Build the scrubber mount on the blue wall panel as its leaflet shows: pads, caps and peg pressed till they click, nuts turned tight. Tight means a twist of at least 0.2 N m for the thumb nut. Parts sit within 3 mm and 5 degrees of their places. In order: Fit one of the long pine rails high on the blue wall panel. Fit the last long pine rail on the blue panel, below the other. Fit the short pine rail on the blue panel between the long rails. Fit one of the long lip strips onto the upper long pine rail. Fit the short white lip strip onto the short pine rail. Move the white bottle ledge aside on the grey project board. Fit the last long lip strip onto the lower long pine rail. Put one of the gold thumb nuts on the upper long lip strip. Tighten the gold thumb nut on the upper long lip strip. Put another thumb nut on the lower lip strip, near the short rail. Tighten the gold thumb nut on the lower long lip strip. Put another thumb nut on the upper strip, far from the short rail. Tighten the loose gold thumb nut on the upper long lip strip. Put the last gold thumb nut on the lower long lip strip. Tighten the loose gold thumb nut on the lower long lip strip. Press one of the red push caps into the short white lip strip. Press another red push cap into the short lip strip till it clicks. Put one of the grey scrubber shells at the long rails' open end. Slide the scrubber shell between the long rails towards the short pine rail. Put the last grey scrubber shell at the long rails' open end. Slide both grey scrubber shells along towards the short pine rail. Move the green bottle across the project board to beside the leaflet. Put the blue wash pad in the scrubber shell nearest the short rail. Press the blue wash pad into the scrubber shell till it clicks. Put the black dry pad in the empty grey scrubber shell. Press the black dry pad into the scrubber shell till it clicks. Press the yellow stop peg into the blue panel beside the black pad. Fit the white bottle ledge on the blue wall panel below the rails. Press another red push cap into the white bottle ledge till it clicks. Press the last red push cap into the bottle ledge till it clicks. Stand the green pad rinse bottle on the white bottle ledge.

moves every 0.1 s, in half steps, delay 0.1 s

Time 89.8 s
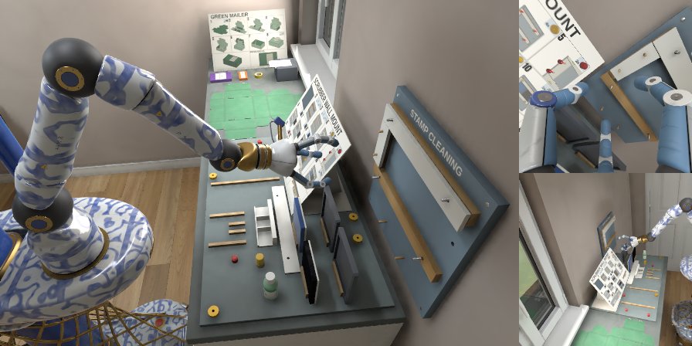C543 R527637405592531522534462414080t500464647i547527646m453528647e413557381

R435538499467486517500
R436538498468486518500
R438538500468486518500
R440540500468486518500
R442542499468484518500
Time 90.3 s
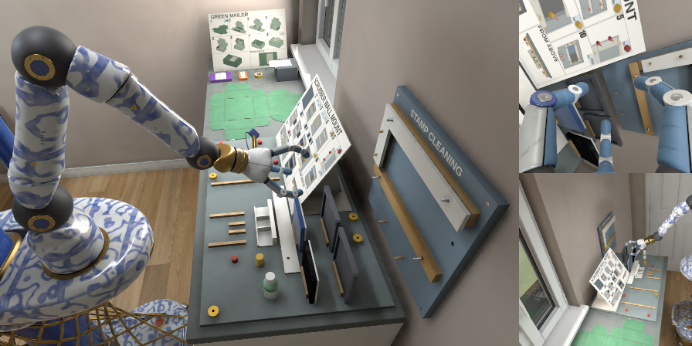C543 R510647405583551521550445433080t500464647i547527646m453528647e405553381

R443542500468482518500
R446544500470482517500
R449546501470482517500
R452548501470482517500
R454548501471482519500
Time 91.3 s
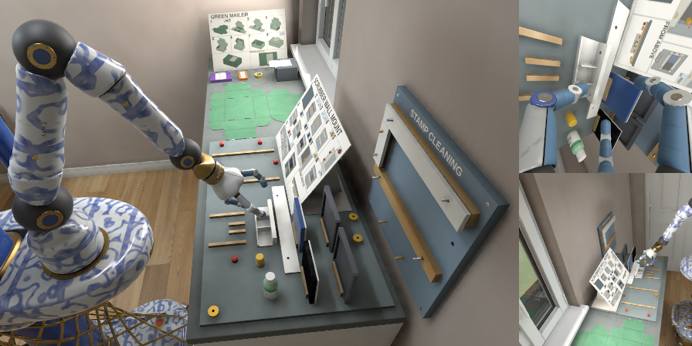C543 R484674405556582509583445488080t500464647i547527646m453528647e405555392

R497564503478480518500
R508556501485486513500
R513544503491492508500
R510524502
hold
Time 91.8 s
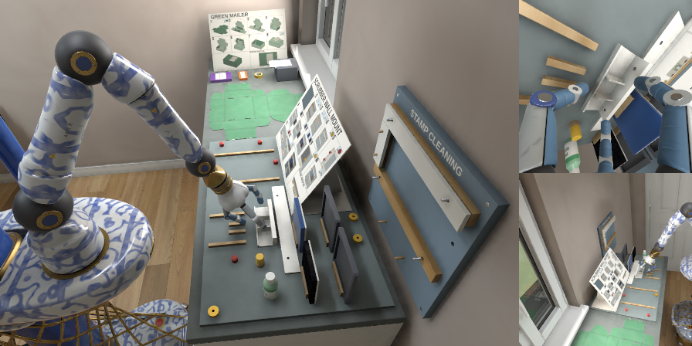C543 R484688406546589504589454506080t500464647i547527646m453528647e414562398

hold
hold
Rt500510500i491495501m508495500
Rt500514502i489494500m511493499
Rt500524494
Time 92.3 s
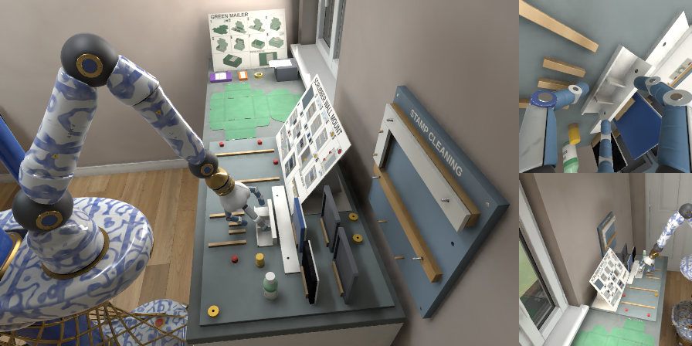C543 R484689406545589504589455507077t500466647i546526646m454527647e415563398

Rt500531484i495497500
Rt500531480m502499500
Rt500525480
Rt500519483
Rt500516485
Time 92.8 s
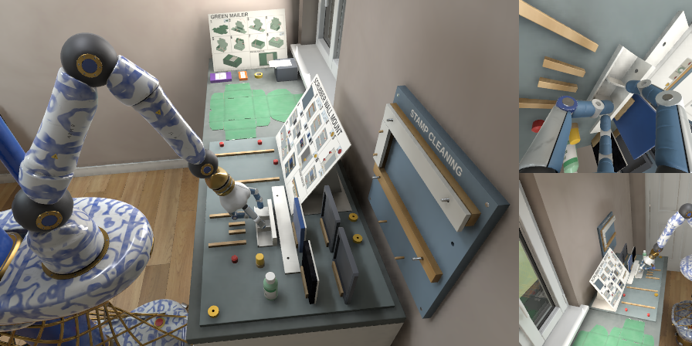C543 R484689406545589504589454507047t500510625i536521647m464521646e415563398

Rt500514483
Rt500510484
Rt500505490
Rt500501494
R502502499t500500495
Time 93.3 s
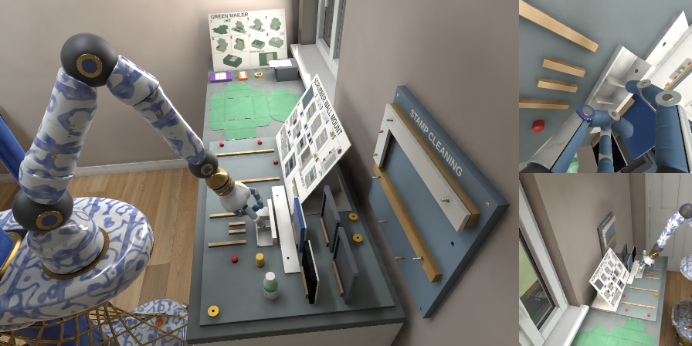C543 R484689406545589504589454507058t500528604i536521647m464521646e415563398

R507514499
R514526501498498501500
R517530502
R514526501
R510520500
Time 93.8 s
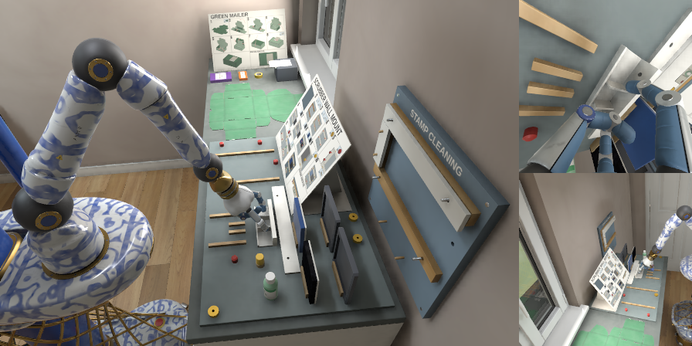C543 R487694406545589503589455508058t500528599i536521647m464521646e420567400

R507516499t500500501
hold
R501502502t500500502
hold
R500500500t500500502
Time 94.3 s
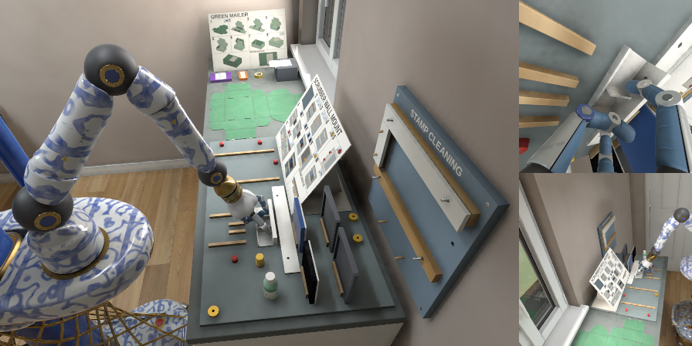C543 R489697406545589503589455508058t500528601i536521647m464521646e422569400

Ri492495500m508495501
Ri488493500m511493501
Ri488493500m512493500
Ri490495499m511494499
Ri486494498m515493497
Ri485494497
hold
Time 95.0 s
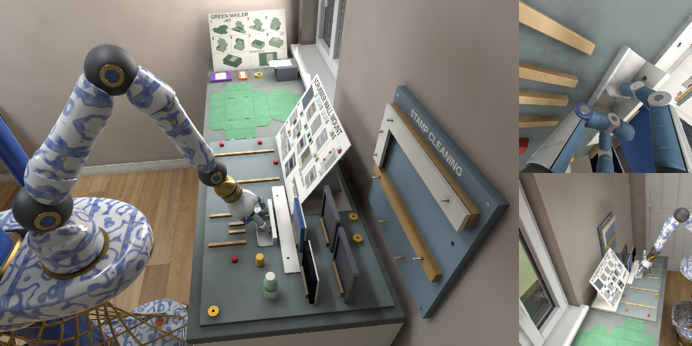C543 R489697406545589503589455508046t500528602i529515648m471515648e422569400

Rm514495497
Ri486496497
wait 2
R494488499
R487472503
R480460527
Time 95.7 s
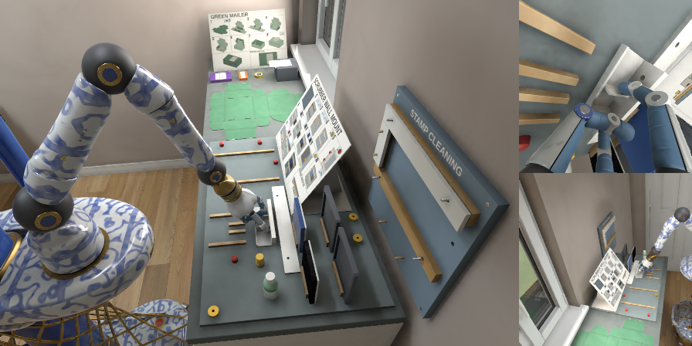C543 R488695406545589503589455508045t500528602i529513649m471513649e421568400

R475458552
R475466573
R477480582502500499500
R479498582
R483514574
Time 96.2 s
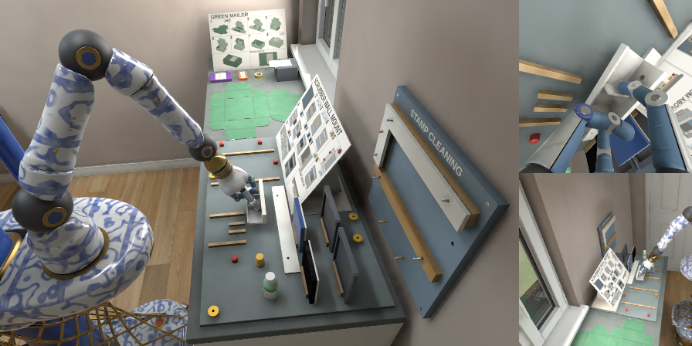C543 R482687422545589504589454508045t500528602i529513649m471512649e409564407

R488526546
R495530519
R500520503
hold
hold
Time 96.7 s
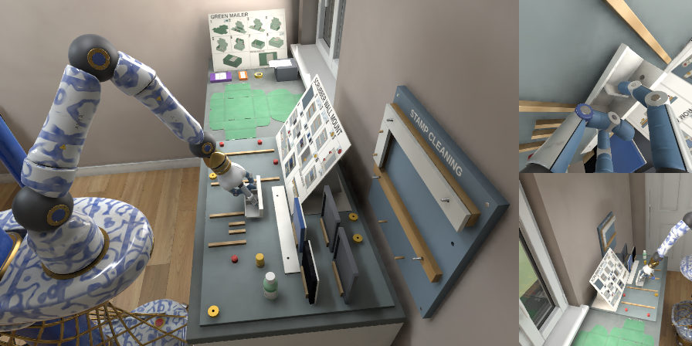C543 R480693430545589504589454508045t500528602i529513649m471512649e407569417

hold
R502506499
R502512499
R502516499499500498500
R502514499
R501508502
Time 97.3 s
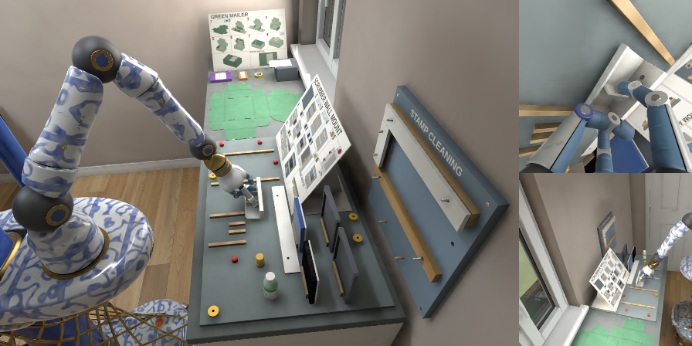C543 R480695430546589504588454508045t500528602i529513649m471512649e408571418

hold
hold
hold
Ri508504500m492504500
Ri514508500m486508500
hold
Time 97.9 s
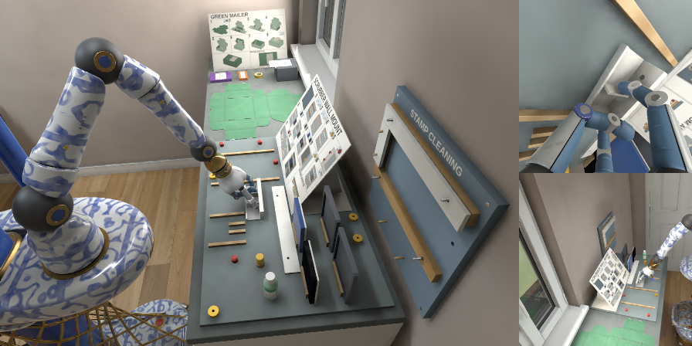C543 R480696430546589504588454508048t500528602i531514649m468513649e408571419

Ri509506499m492506499
Ri499501499m500502499
R502500499i495499499m505499499
hold
Ri496498500m504498500
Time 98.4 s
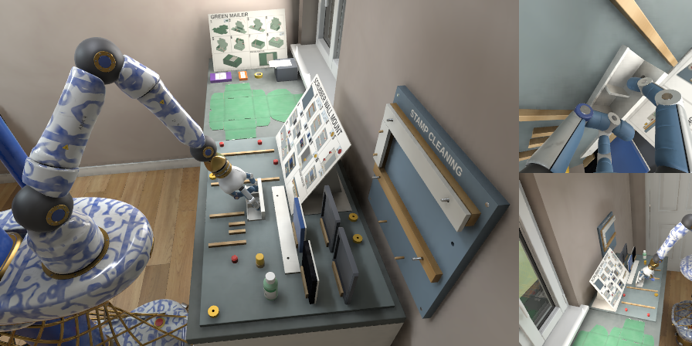C543 R481696430546589504588454508062t500528602i539520648m460519648e408571419

Ri498500500m502500500
Ri499501499m501501499
Rm501502499
hold
R497498500t500489518i487494499m513494499
R490484498t500455541i492496500m508496500
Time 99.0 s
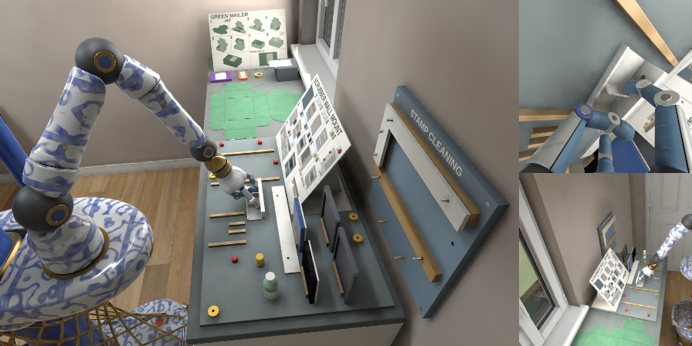C543 R480696430546589504588454508053t500526606i534519647m466519647e408571419

R483466498500498500500t500443540i499500500m501500500
R479454494497494503500t500451524i506504499m494505499
R480452488492490506500t500468508i506505499
R491454474486484509500t500483502i504503499
R503458456480476514500t500492501i501501500m499501500e509466441
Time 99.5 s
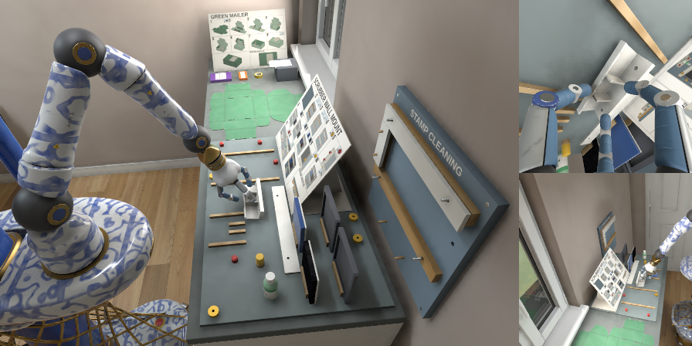C543 R476686428544590503589457515061t500465646i535520647m465520646e403565414

R513462443480472517500t500497500
R522468435481470518500
R526474432483468517500
R530478426484468518500
R533482424487468519500
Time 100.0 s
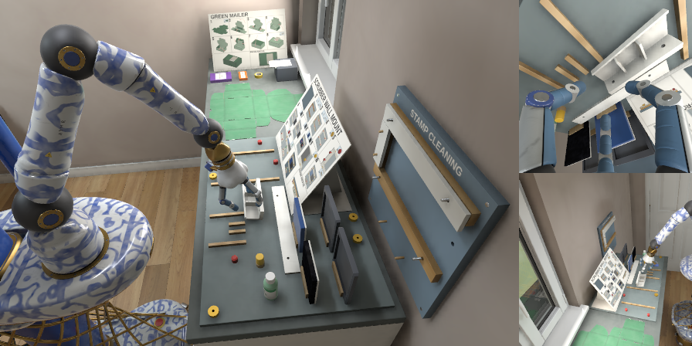C543 R481677410528596497585477547065t500460647i535520647m465521646e410558394

R536486424490466519500
R539492424491466518500
R540496423493464516500
R541500424496464517500
R541506424497464515500
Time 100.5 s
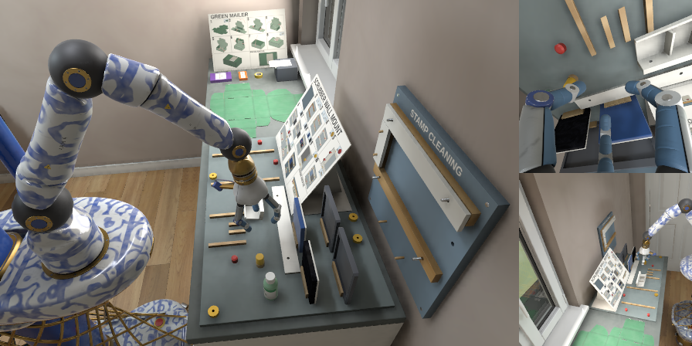C543 R491676390513599497568493573065t500460647i535520647m465521646e421561379

R544516430499464514500
R544524438502464512500
R540538457502470509500
R532550473502478506500
R524550491500488503500
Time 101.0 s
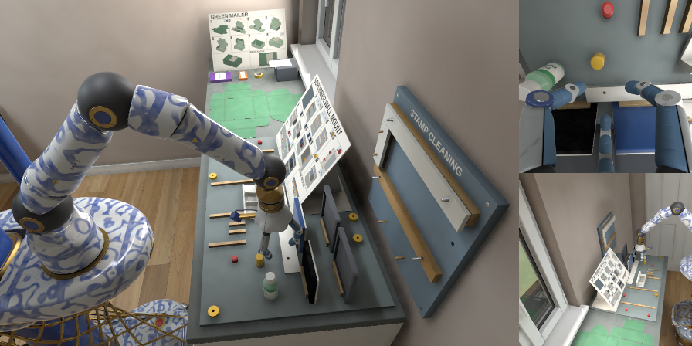C543 R500682377504600500546498589065t500460647i535520647m465521646e431569370

R517540499500496500500
R510522502
R503508500
hold
hold
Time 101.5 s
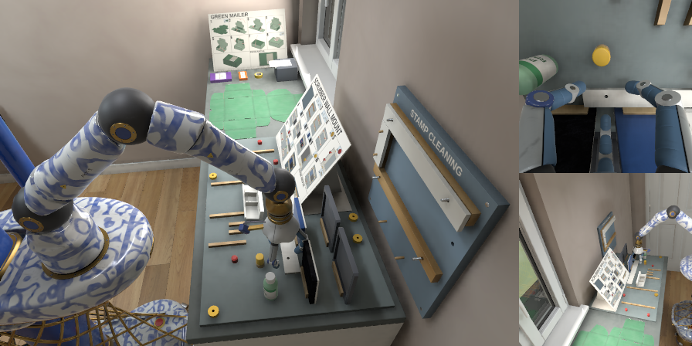C543 R503690376503600501543498590065t500460647i535520647m465521646e438576369

R508512501
R515524503
R518528503
R513524503
R506520501
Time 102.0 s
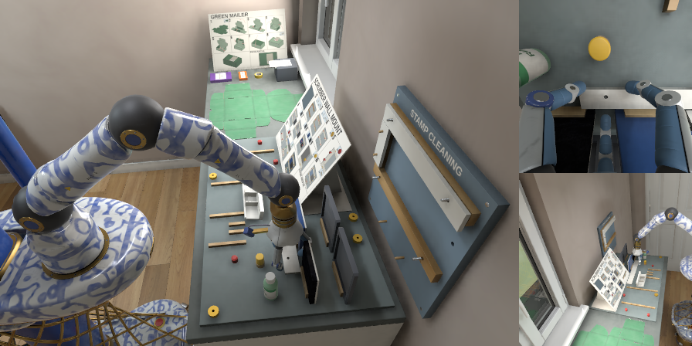C543 R506694377503600501543498590065t500460647i535520647m465521646e441579369

R502516499
R502508499
R500502500
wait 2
Rt500503500i498499500m502498500
Rt500505500i496498500m504497500
